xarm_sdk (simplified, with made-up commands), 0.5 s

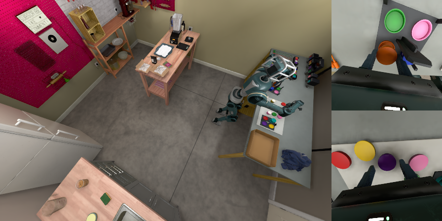R 528 3 45, 1 0 -100, 17 -99 0, 69. L 371 418 67, 0 -1 -100, -17 -99 1, 54. Base. Camera -513 -1286 1476, -23 35 -91, 87 48 -4
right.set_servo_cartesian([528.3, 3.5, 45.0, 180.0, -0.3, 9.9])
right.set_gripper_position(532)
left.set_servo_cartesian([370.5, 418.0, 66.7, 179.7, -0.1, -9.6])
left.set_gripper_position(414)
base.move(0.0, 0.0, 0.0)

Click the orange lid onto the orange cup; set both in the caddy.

right.set_servo_cartesian([528.1, 2.3, 22.6, 179.9, -0.4, 9.9])
left.set_servo_cartesian([370.2, 418.0, 39.0, 179.7, -0.2, -9.6])
left.set_gripper_position(338)
base.move(-0.1, -0.1, 0.0)
